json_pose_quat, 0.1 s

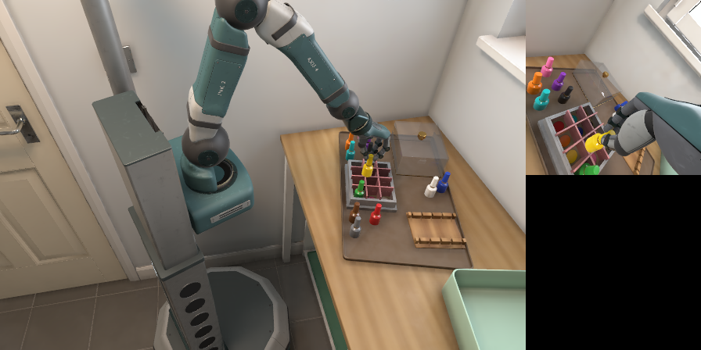R 499 -136 160, 1 -3 -100, 96 -29 2, 5, tips 16 35 124, 22 53 125, 4 56 126. Base. Camera -179 -677 908, 36 61 -71, 85 -52 -2
{"arm": {"position": [0.499, -0.136, 0.160], "rotation": [0.015, 0.804, 0.594, -0.005], "gripper": 0.005, "thumb": [0.016, 0.035, 0.124], "index": [0.022, 0.053, 0.125], "middle": [0.004, 0.056, 0.126]}, "base": [0.000, 0.000, 0.000]}

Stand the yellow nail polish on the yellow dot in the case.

{"arm": {"position": [0.481, -0.127, 0.145], "rotation": [0.010, 0.801, 0.598, -0.008], "gripper": 0.000, "thumb": [0.017, 0.049, 0.119], "index": [0.021, 0.046, 0.122], "middle": [0.004, 0.049, 0.123]}}
